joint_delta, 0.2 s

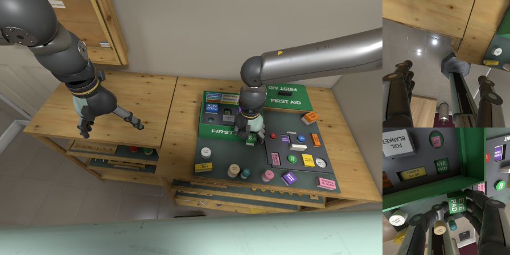R joints 103 34 -124 111 -72 1 -89, 457 -239 962, -6 -18 -98, -30 -93 19, 29, tips 0 -3 142, 23 43 148, 0 44 148, -23 38 147. L joints 132 45 -120 131 -72 22 -98, 408 210 1142, 0 0 -100, 0 -100 0, 126, tips 0 76 145, 23 -74 147, 0 -74 147, -23 -74 147. Torso joints 836. Base. Camera 126 -3 1550, 55 -2 -83, -5 -100 0

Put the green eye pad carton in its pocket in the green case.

R569497490519487560526485t500505498i500494500m500494500r500500500 L500500500499500500499500 B500500500
